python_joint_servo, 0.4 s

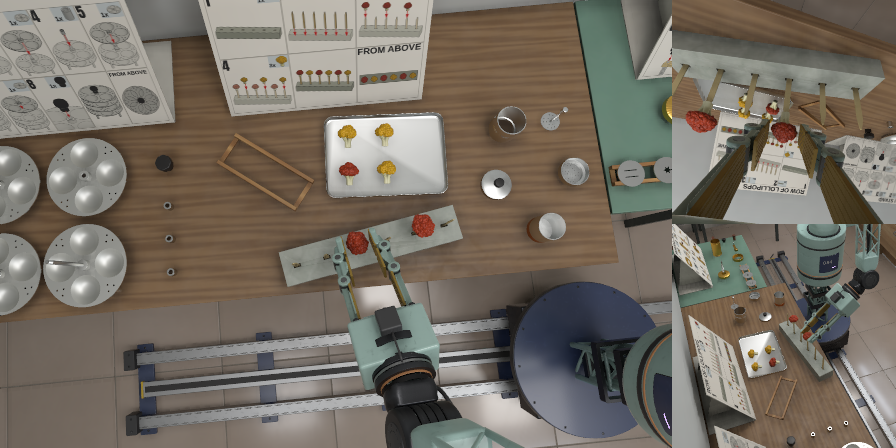R joints 9 46 118 83 -51 -19, 742 -378 970, 14 -81 -58, 99 17 1, 48. Torso joints 157. Base. Camera 788 -314 1807, -1 -13 -99, -99 10 0
arm.servo_j([0.158, 0.803, 2.059, 1.443, -0.893, -0.329])
arm.gripper.move(0.048)
torso.move(0.157)
base.move(0.000, 0.000, 0.000)

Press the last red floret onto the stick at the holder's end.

arm.servo_j([0.156, 0.770, 2.081, 1.429, -0.882, -0.313])
